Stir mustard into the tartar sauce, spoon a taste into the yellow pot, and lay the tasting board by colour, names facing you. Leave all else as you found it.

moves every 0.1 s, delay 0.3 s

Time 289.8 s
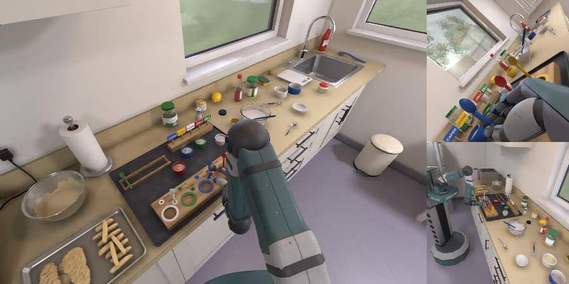C545 R499669379419499558558506581004t515536625i524555626m506556626e521582335 E498544

hold
hold
hold
R500501500
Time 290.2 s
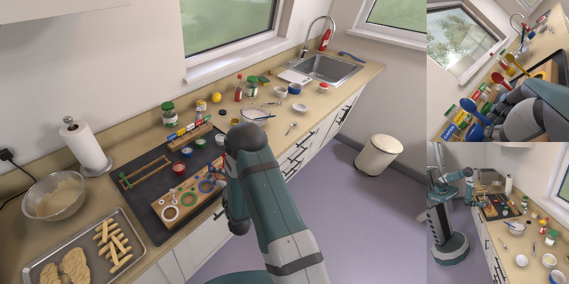C545 R499671379419500558558506581004t515536625i524555626m506556626e521585336 E498544

R500503500
R500506500
R501506500
R501504500
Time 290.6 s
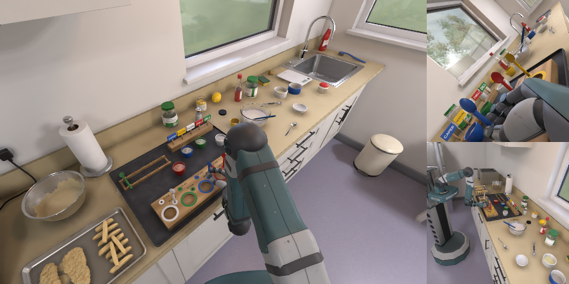C545 R498671379419500558558506581004t515536625i524555626m506556626e520585336 E498544

hold
hold
R500500500
Rt500505499i499498500m500497499
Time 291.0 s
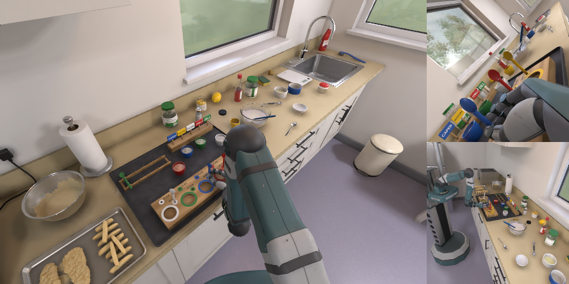C545 R499673379419500558558506581004t515536625i524555626m506556626e520587337 E498544

Rt500502500i500499500m500499500
Rt500499500i500501500m500501500
Rt500497500i500503500m500503500
Rt500495499i500505499m500505499
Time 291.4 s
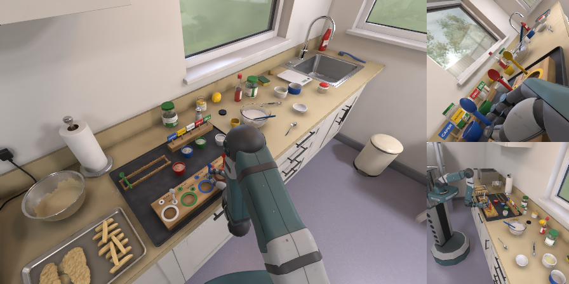C545 R499673379419500558558506581004t515536625i524555626m506556626e520587337 E498544

hold
Rt500499500i500504500
hold
hold
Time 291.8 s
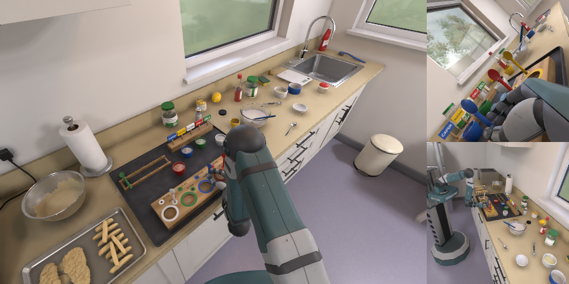C545 R499673379419500558558506581010t516533625i524557626m506559626e520587337 E498544

R502500499499500499500
R504499497497501499500
R508496495492501498500
R511493493486502496500
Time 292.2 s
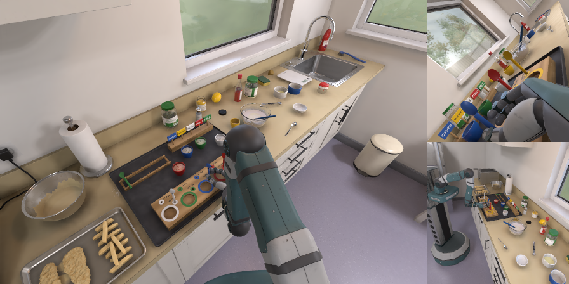C545 R499673379419500558558506581014t516532625i524561626m506561625e520587337 E498544

R512484494478502494500
R511475495472502492500
R507467498469501491500
R503463501468500491500
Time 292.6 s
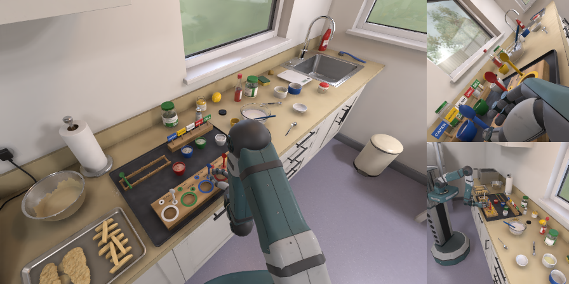C545 R501672377420509559560513579014t516532625i524561626m506561625e523580334 E498544

R496462505468499491500
R488463507468497491500
R476470506470495491500
R462481504474492492500
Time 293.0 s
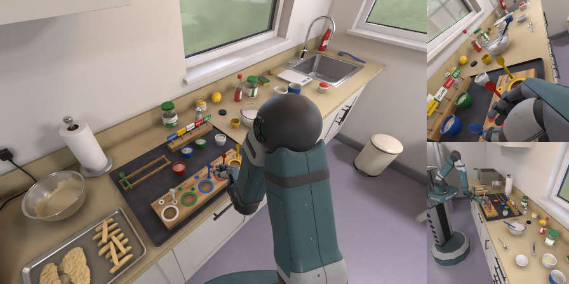C545 R504662376424540551564536568014t516532625i524561626m506561625e531548307 E498544

R451492503480490493500
R445498501485489494500
R443500500488489495500
R441500499490489495500
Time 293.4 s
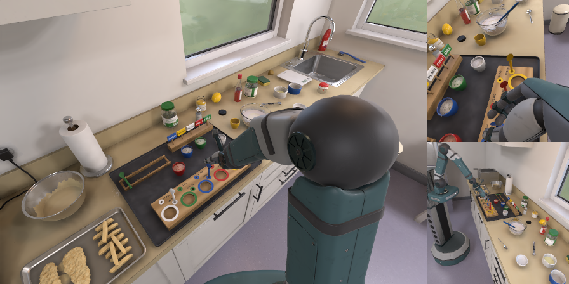C545 R495650377428565525566553554014t516532625i524561626m506561625e534538289 E498544

R441500499491489495500
R441500500492490495500
R441500500492491495500
R441500499492491495500
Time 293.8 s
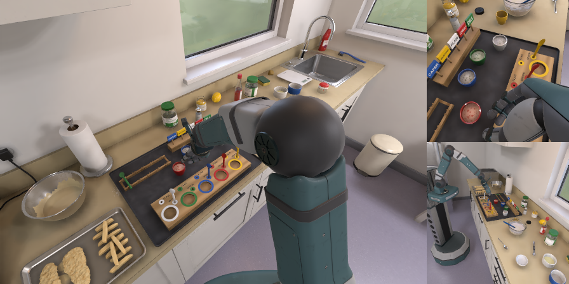C545 R473650377431573501562558553014t516532625i524561626m506561625e525543296 E498544

R441501499493491495500
R441502499493492495500
R444506500493493494500
R447513500492494494500
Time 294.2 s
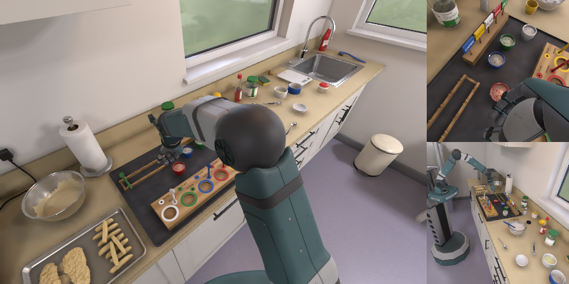C545 R449650376438577483559560554014t516532625i524561626m506561625e513551304 E498544

R455524501493495494500
R467534501494497495500
R479539503496498496500
R487539505
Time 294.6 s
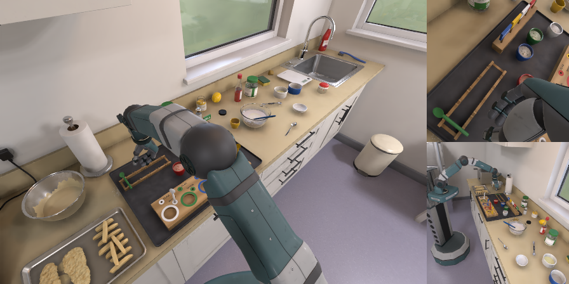C545 R427653376448579468559560554014t516532625i524561626m506561625e497568312 E498544

R490534507
R491526509500500500500
R494517507
R497509504
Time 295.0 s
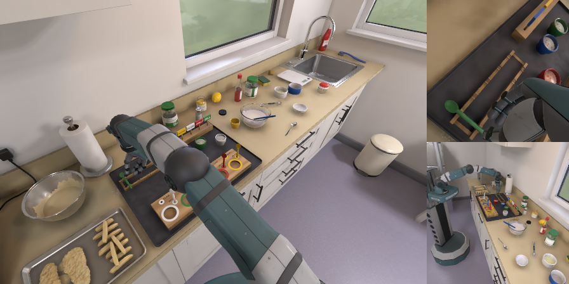C545 R417668376454580461561560552014t516532625i524561626m506561625e487589317 E498544

hold
hold
hold
hold
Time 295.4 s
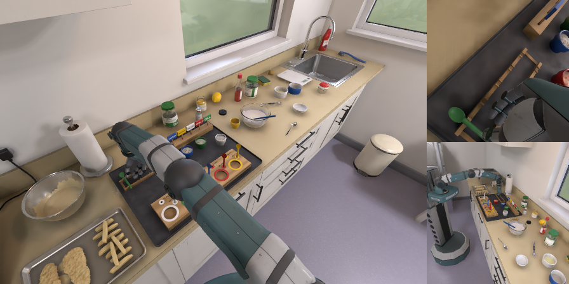C545 R414676379455580461561560552014t516532625i524561626m506561625e485600320 E498544

R498501499
R496503497
R492507496500499500500
R491509495
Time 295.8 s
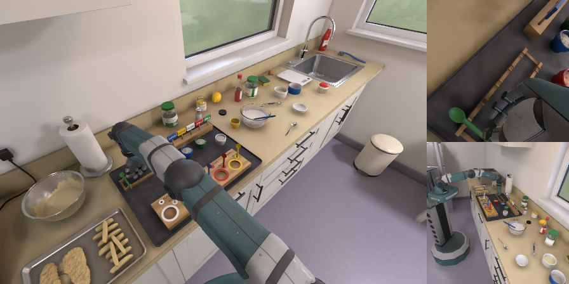C545 R414676379454580461561560552014t516532625i524561626m506561625e485600320 E498544

R492510495500499500500
R494508495
R496507496500499500500
R497506497
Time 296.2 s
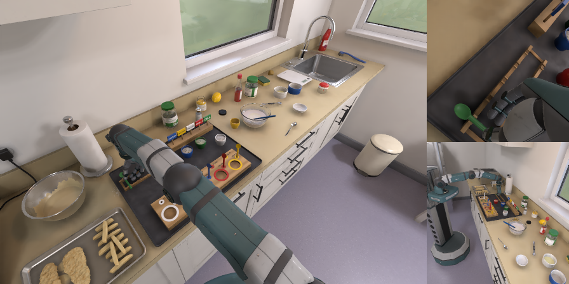C545 R411679377455580460560560552014t516532625i524561626m506561625e483604319 E498544

hold
hold
hold
Rt499507500i500494500m500496501
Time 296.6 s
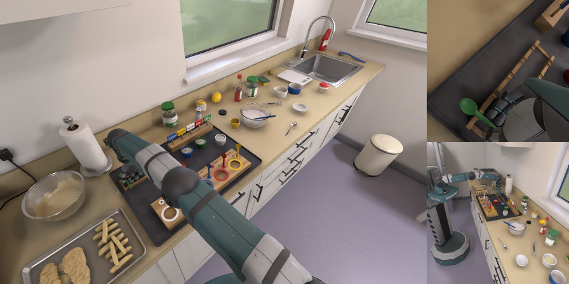C545 R409682376455580460560560553014t516532625i524561626m506561625e482607319 E498544

hold
Rt500507499i500493499m500495500
Rt500502499i500495499m500494499
R500500500t501506498i499497499m500498499
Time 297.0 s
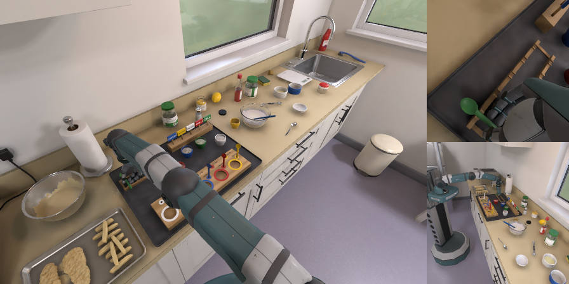C545 R409682376455580460560560553012t515533625i524560626m506560625e482607319 E498544

Rt501510497i499497499m500497498
Rm500498498
Rt501509498i499497499
hold
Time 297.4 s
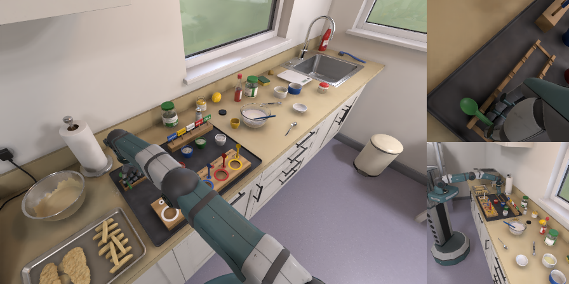C545 R409682376455580460560560553005t515536625i525555626m507556626e482607319 E498544

hold
R500497500
R501493500
R502485501501500501500
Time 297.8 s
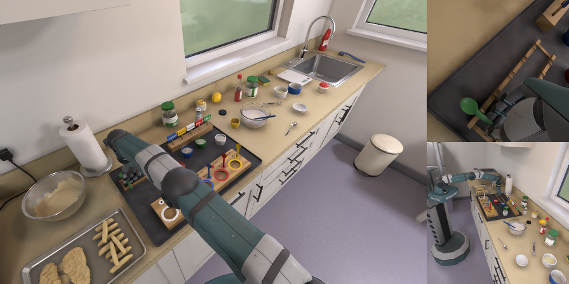C545 R409682376455580460560560553004t515538625i524556626m507557626e482607319 E498544

R503477501
R505465501502501502500
R506456502504501504500
R508448502505501505500
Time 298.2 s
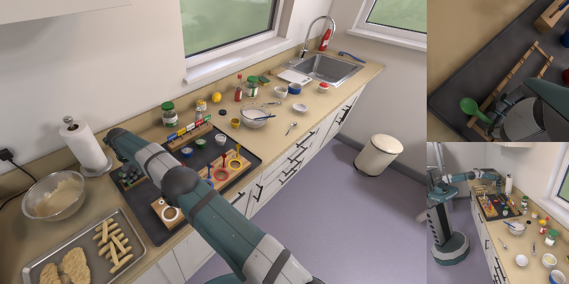C545 R410679376455580460560560553004t515538625i524556626m507557626e483604318 E498544

R510446501505502505500
R511447502506502506500
R514451504507503507500
R522461507509504509500
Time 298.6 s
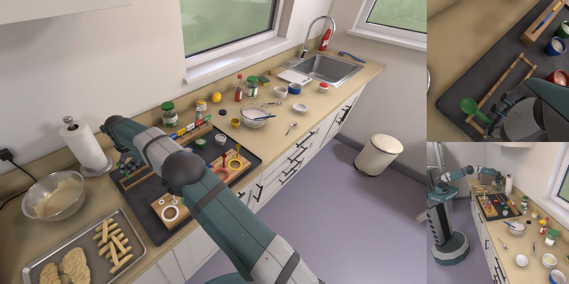C545 R412662377450579465557561555004t515538625i524556626m507557626e487587316 E498544

R531472509511506511500
R538483510514507513500
R543489512515508514500
R545492513516508514500
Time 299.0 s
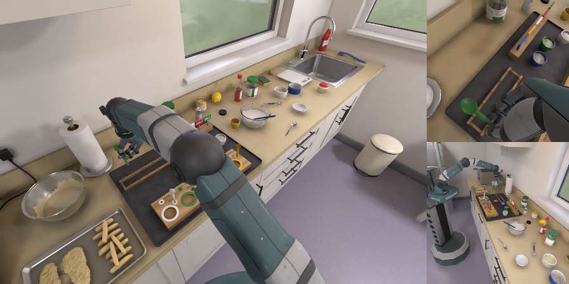C545 R417643379441577475553561559004t515538625i524556626m507557626e496568310 E498544

R545493514516509514500
R545493514517509514500
R545493514517509513500
R544493515517509513500
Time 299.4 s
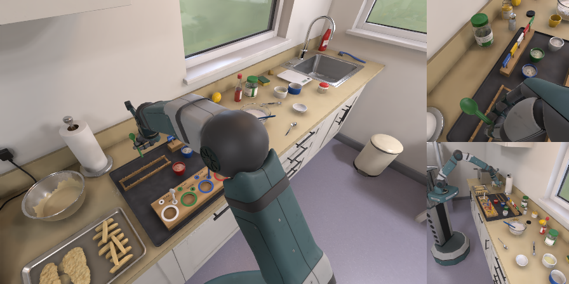C545 R433636384425566497548557566004t515538625i524556626m507557626e511551301 E498544

R543494515517509512500
R541497511518508512500
R539501505517507511500
R534509494516506510500
